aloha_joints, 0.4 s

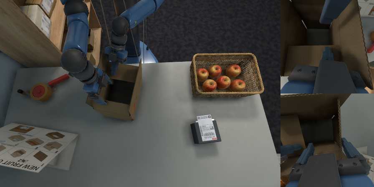R joints -12 23 90 10 -101 -67, 588 -69 263, 16 21 -97, 98 -16 13, 94. L joints -39 -5 107 -11 -64 17, 463 -48 205, 59 -26 -77, -40 -92 0, 0. Torso joints 824. Base. Camera 792 99 879, -30 -2 -95, 3 100 -3
[-0.685, -0.082, 1.872, -0.190, -1.119, 0.295, 0.00, -0.209, 0.401, 1.570, 0.174, -1.765, -1.161, 1.00, 0.824, 0.000, 0.000, 0.000]

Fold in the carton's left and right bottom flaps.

[-0.684, -0.080, 1.866, -0.190, -1.115, 0.296, 0.00, -0.212, 0.364, 1.539, 0.206, -1.788, -1.167, 1.00, 0.824, 0.000, 0.000, 0.000]
